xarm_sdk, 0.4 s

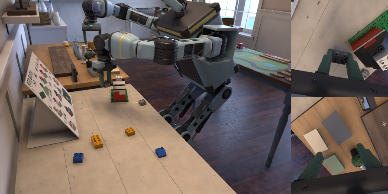R 565 -306 243, 1 0 -100, 95 -32 0, 77. L 597 85 122, 0 0 -100, -94 -35 0, 30. Base. Camera 857 1115 561, -38 -81 -44, -91 41 3
right.set_servo_cartesian([565.3, -306.3, 243.2, 179.8, -0.3, 71.2])
right.set_gripper_position(598)
left.set_servo_cartesian([597.3, 85.4, 122.1, -179.7, 0.0, -69.6])
left.set_gripper_position(235)
base.move(0.0, 0.0, 0.0)

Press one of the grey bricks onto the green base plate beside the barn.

right.set_servo_cartesian([565.2, -306.4, 243.3, 179.8, -0.4, 71.2])
left.set_servo_cartesian([572.2, 1.1, 133.3, -179.8, 0.1, -84.5])
left.set_gripper_position(0)
base.move(0.1, 0.2, 0.0)
